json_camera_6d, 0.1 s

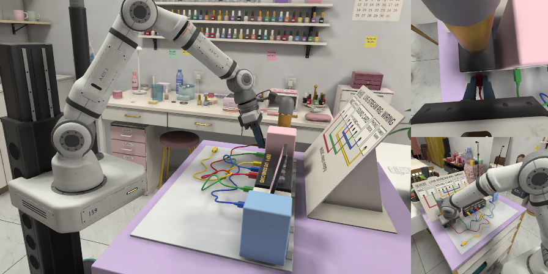R 191 21 1055, 35 92 20, -28 30 -91, 13. Camera 412, 3 -95 -32
{"arm": {"position": [0.191, 0.021, 1.055], "rotation": [0.894, -0.263, -0.362, -0.280, 0.304, -0.911], "gripper": 0.013}}

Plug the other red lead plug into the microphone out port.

{"arm": {"position": [0.196, 0.022, 1.053], "rotation": [0.892, -0.267, -0.366, -0.283, 0.302, -0.910], "gripper": 0.000}}
